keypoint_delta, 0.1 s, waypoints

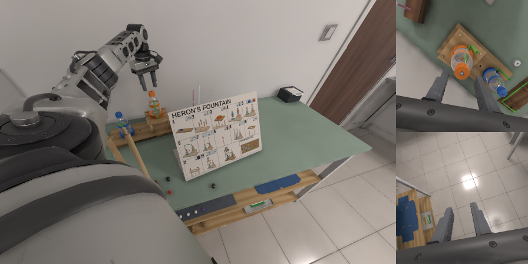R 526 171 -187, 56 82 10, 18 0 -98, 31. L -231 306 641, -1 100 0, -65 -1 -76, 46. Base. Head 45 43. Camera 574, 0 69 73, 100 0 0

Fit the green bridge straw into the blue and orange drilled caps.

R500500501501501499500501499 L501441500499499500499499499 B500500500 E499500
